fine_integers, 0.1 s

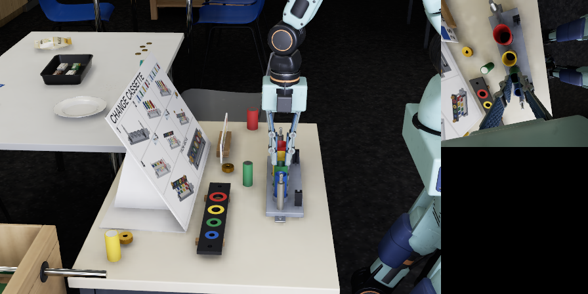R 374 -61 901, 1 0 -100, -100 0 -1, 17. Base. Camera 408 1173 1548, 8 -89 -45, -100 -8 -2
37387,-6081,90120,-22122,22182,-120,1731,0,0,0

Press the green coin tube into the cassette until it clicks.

37387,-6081,89320,-22119,22189,-109,1736,-7,0,0
